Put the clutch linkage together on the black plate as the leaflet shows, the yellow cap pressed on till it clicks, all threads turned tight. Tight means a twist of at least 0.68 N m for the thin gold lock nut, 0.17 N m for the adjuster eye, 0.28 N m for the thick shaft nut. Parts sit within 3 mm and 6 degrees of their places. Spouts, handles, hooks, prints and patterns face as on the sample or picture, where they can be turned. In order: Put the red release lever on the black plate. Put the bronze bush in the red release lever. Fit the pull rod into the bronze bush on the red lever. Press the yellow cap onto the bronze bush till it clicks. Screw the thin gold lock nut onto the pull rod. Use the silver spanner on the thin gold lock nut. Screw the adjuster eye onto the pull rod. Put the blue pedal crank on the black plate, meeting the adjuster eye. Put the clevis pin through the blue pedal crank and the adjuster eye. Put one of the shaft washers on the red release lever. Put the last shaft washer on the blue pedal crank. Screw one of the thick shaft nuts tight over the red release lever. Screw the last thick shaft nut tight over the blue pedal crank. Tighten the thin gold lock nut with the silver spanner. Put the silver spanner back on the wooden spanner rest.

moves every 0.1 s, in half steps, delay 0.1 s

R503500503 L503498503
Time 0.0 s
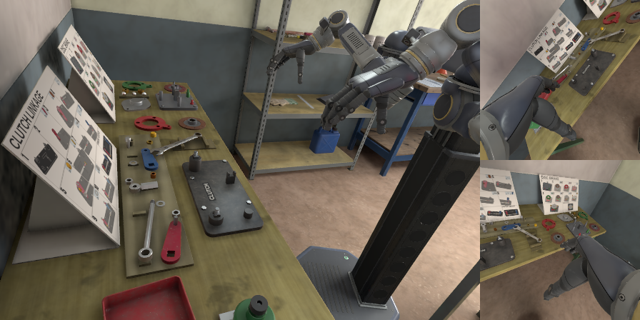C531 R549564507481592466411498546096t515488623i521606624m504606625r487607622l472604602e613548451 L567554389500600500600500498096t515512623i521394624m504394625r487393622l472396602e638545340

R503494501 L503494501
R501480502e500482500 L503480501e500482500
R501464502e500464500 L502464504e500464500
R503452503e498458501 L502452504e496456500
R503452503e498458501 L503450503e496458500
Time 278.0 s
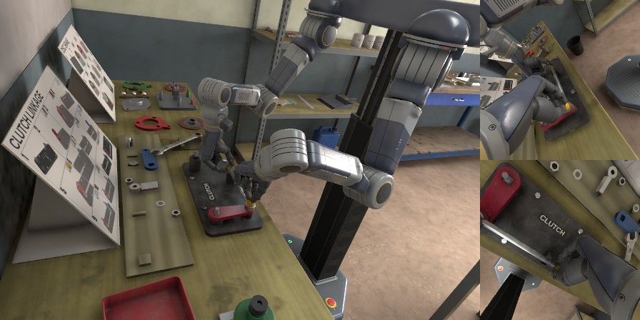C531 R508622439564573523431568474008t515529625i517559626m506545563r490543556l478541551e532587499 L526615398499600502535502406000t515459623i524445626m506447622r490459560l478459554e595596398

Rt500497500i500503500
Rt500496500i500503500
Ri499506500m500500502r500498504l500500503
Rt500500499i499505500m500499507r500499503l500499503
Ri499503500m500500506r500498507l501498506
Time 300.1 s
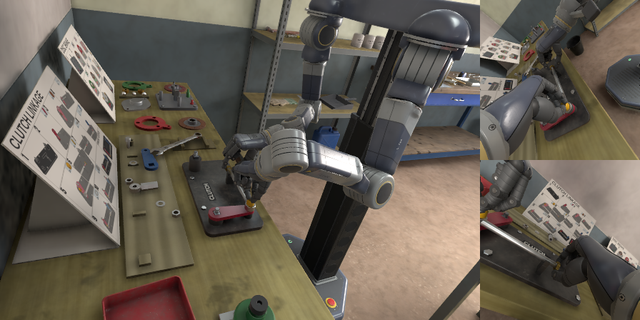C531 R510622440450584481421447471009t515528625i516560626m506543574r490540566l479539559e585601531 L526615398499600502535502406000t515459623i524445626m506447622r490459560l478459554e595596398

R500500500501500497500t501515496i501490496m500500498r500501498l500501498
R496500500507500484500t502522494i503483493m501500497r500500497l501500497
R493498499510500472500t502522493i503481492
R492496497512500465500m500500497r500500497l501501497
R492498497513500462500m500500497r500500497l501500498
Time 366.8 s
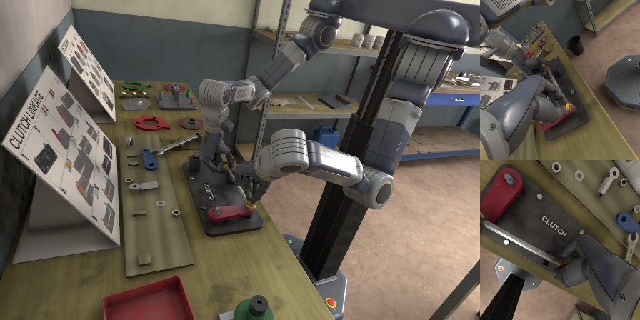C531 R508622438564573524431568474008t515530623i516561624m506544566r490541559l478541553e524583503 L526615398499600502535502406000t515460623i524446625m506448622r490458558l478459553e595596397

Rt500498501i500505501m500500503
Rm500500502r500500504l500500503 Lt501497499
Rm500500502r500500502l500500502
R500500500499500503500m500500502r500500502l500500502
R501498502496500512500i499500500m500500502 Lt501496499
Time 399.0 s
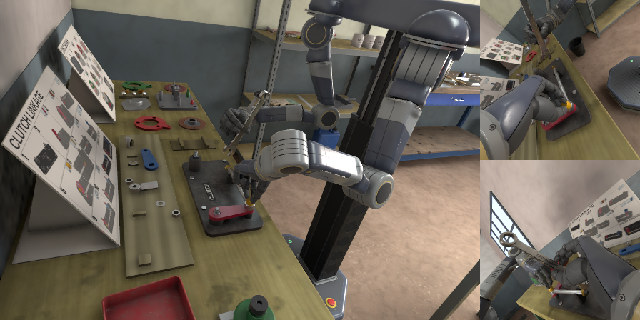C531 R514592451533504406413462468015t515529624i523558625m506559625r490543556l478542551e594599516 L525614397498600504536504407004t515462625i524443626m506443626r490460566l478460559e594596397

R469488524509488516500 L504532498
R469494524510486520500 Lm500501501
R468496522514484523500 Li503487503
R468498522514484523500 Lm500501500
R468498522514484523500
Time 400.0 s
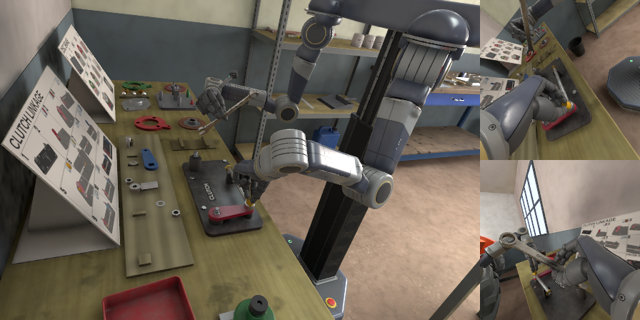C531 R498590464549540423446444437015t515529624i523558625m506559625r490543556l478542551e561602528 L525614397498600504535504407003t515462625i524444626m507443625r490460566l478460559e594596397

R472498520514484523500 L506532498i502488503
R473500520514484523500e442478528
R475502517514482523500 Lm499502500
R476508516514482523500
R479512513514484524500
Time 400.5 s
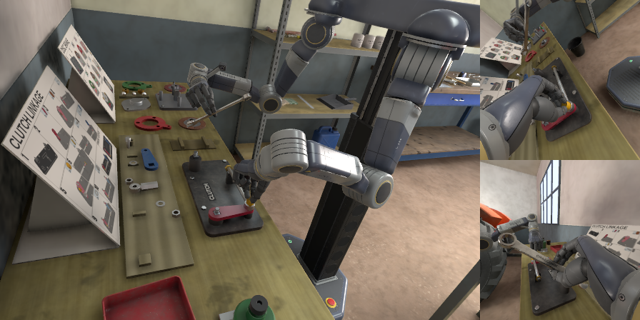C531 R491591471550560437470444423015t515529624i523558625m506559625r490543556l478542551e544596535 L525614398498600504535504407003t515462625i524444625m506444625r490460566l478460559e594595397

R481516512514484523500
R483518511514482523500 Li503488503
R482520509514482523500 Lm501500500
R484520509515482522500
R485520511515482522500
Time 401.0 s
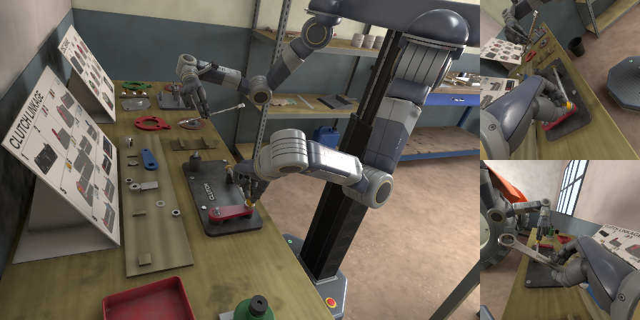C531 R485598476543579456498452413015t515529624i523558625m506559625r490543556l478542551e531589538 L525614398498600504535504407003t515462625i524444625m506445625r490460566l478460559e594595397

R485520511514482523500 Li503489503m500499500
R484520509514482523500
R485520511514482523500
R485518511514482523500
R485518511514482523500
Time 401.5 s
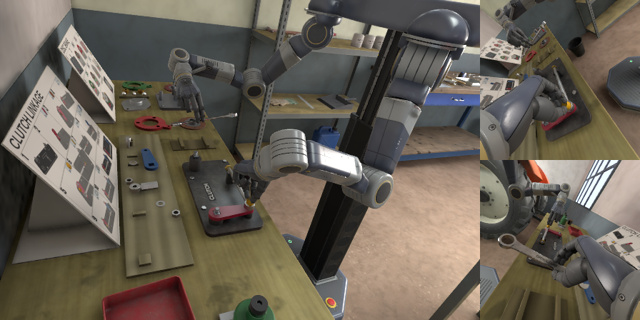C531 R480604480531591473523465409015t515529624i523558625m506559625r490543556l478542551e525583539 L525614398498600504536504407003t515462625i524444625m506444625r490460566l478460559e594595397

R485520511514482523500
R485522511515484522500
R485520511515482522500
R487520510514482523500
R489524509513484521500
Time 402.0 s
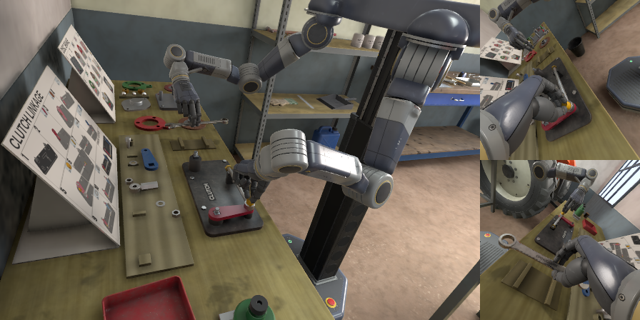C531 R475611485514598489544484412015t515529624i523558625m506559625r490543556l478542551e521580540 L525614398498600504536504407003t515462625i524444626m506444625r490460566l478460559e594595397

R490528506509488516500 Li503490503
R494534502506492510500
R498540501505496507500
R499542498
R500538496
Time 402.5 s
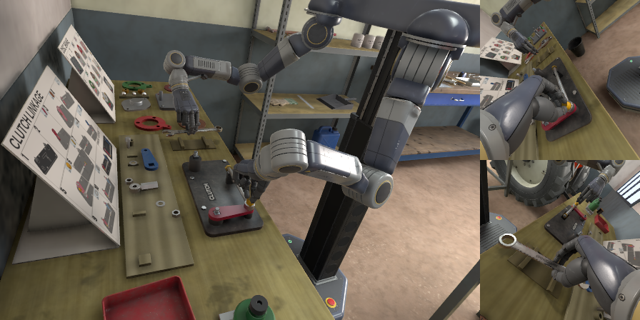C531 R473620487505600495551493414015t515529624i523558625m506559625r490543556l478542551e521580539 L525614398498600504536504407003t515462625i524444626m506444625r490460566l478460559e594595397

R500532496 Li502489502
R501524497e501500502
R501518497
R499512498 Li502490503
R501508497
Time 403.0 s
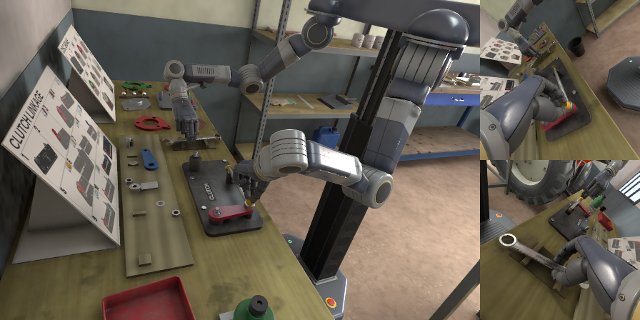C531 R473627486505600495551493414015t515529624i523558625m506559625r490543556l478542551e522581539 L525614398498600504536504407003t515462625i524444625m506445625r490460566l478460559e594595397

R501504497
Lm500499501
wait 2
Rt501507499i499496499m500497499
Rt500499500i500499500m500499500
Rt500499500i500502500m500502500
Rt500497500i500503500m500503500 Li503491503
Rt500497500i500504500m500505500
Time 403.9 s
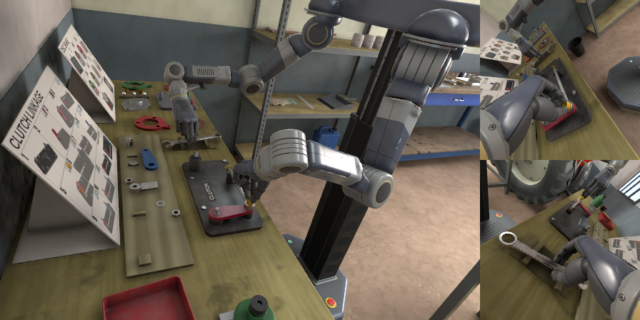C531 R473628486505600495551493414017t515527625i523559625m506560626r490543556l478542551e522581539 L525614398498600504536504407003t515462625i524444625m506445625r490460566l478460559e594595397

Rt500493500i500509500m500510500r500499502l500499501 Lm500498501
Rt500496500i500508500r500496504l500498505
Rt500499500r500499505l500499504
Ri500503501r500499503l501498504
Rr500500506l501499504
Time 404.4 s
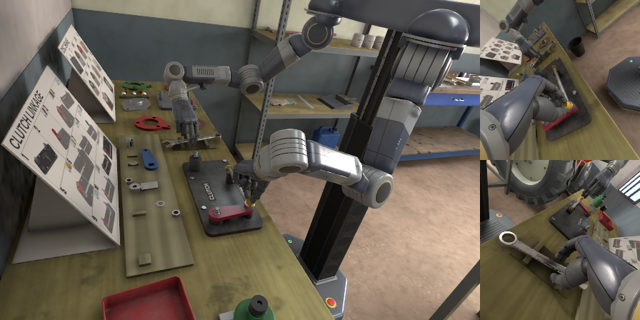C531 R473628486505600495551493414033t515522625i523569625m506571626r490541560l478540555e522581539 L525614398498600504536504407003t515462625i524444625m506444625r490460566l478460559e594595397

Ri500501500l501499504
Rl500501503
Rr500500502l500500501
Rl500500501
Li502491503
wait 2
R503500497
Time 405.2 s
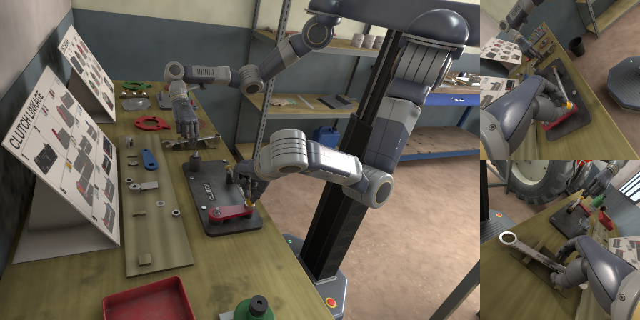C531 R473628486505600495551493414033t515523625i523570625m506571626r490540566l478539560e522581539 L525614398498600504536504407003t515462625i524445626m506444625r490460566l478460559e594595397

R506498498
hold
R501500497
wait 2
R499494498 Li502490502
R499488498 Lm501500501
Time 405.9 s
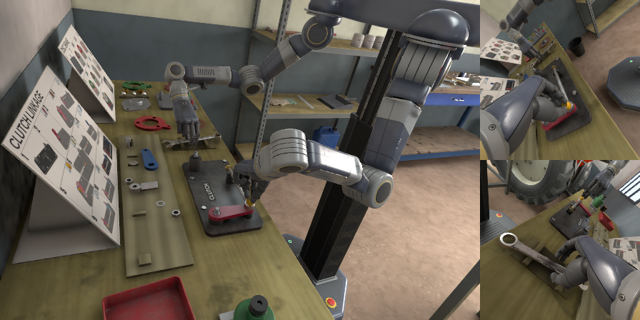C531 R473628486505600495551493414033t515523625i523570625m506571626r490540566l478539560e523582539 L525614398498600504536504407003t515462625i524444626m506444626r490460566l478460559e594595397

R501478497
R501468497
R501464497
R501464497 Lm500499501
R503470497
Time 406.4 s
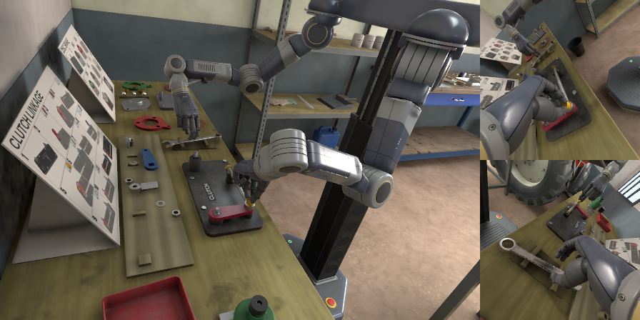C531 R473620487505600495551493414033t515523625i523570625m506571626r490540566l478539560e522581540 L525614398498600504535504407003t515462625i524444625m507444625r490460566l478460559e594595397

R500480496
R500490496
Lm500499501
hold
hold
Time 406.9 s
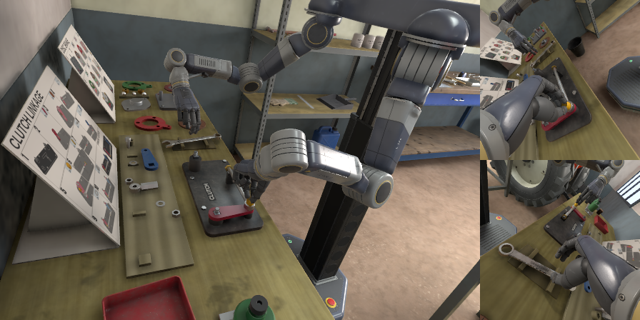C531 R473617487505600495551493414033t515523625i523570625m506571626r490540566l478539560e521580540 L525614398498600504535504407003t515462625i524444625m507444625r490460566l478460559e594595397

Ri500501501m500499500
Rt500494501i499508502m499492495 Lm499499501
Rt500482502i497521502m499481482
Rt500471500i496529499m499474462
Rt501471497i495527496m500481459 Li503490503
Ri494516496m501492468
Rm501498487 Lm500498501
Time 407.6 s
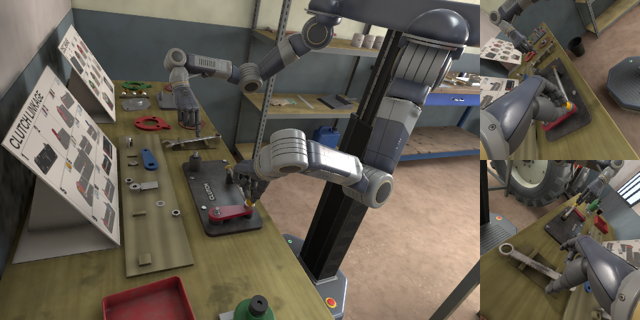C531 R473617487505600495551493414067t515491624i518604624m505543581r490540566l478539560e521580540 L525614398498600504535504407003t515462625i524444625m506445625r490460566l478460559e594595397

Rm501500495
Rm500500497 Lm501498501
hold
hold
R501492493t500510502i500489502 L506528498
R501484487t500515501i500482498 L506522498
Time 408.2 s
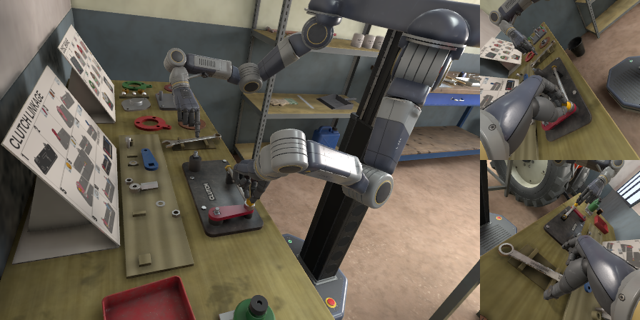C531 R473617486505600495551493414071t516488623i515605624m506543574r490540566l478539560e521580540 L525614398498600504536504407003t515462625i524444626m506444625r490460566l478460559e594595397

R503472475t500516498i500484497 L506510498
R505466465498502501500t499512493i500487488 L504496498
R507468454t500511486i501488485 L505480502
R508474445498502501500t500510485i501489487 L504464505i500501499m500501499e495490483
R509484438498504501500t501512488i501490493 L503462503i498508498e497486471
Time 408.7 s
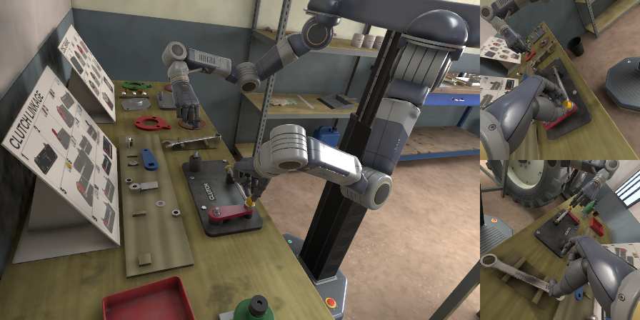C531 R474609475505600494550492414033t516513612i516577609m506543574r490540566l478539560e518579536 L525610397500600503536503407008t515462625i526436628m507443626r490460566l478460559e593595395

R509494432t500507496i499502500 L503468501e499486470
R507500428498502501500t500504498i500499499m500500499r500500499l501500499 L502478499i498505499m500501500e499488477
R507500428498504501500t500502500i500496500m500501500r500500501l501500500 L500486500e499490483
R508500430t501503499i501494499 Li500501499
R509500432498502501500t501503499m500500501r500500501e486486467 L503498501
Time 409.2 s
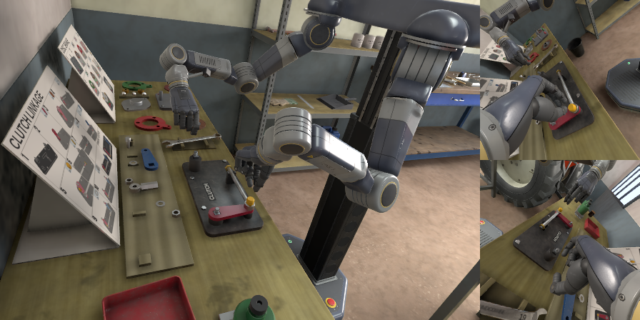C531 R476608456505600493547492412022t516521607i517571608m506544574r490540566l479539559e515577527 L525604397500600502536502407003t515462625i524444626m507444625r490460566l478460559e594592390

R509500432498502501500e486486467
R509500432498504501500t500502500
R506500430498504501500t499499500i500498500
R506500430t500501500i501495499m500500498r500500498l500500499
R508508434498502501500t500500499i500499500m501500500r500500499l500501500
